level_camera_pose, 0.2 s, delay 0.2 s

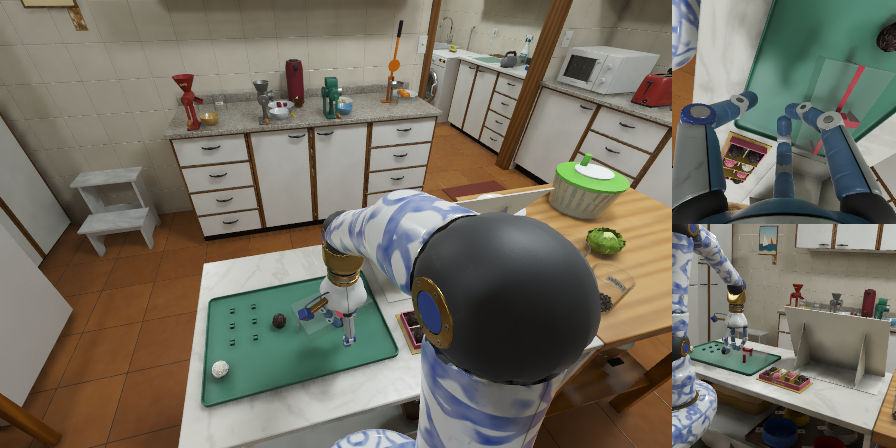R 14 566 387, 0 100 1, -21 -1 98, 25, tips 0 -42 146, 9 5 147, -8 5 146. Base. Camera 651, 0 61 79, 100 0 0
R503641347500600501479499598025t500500500i500500500m500500500 B500500500

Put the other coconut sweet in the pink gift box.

R479641343499600500479500598025i501500500
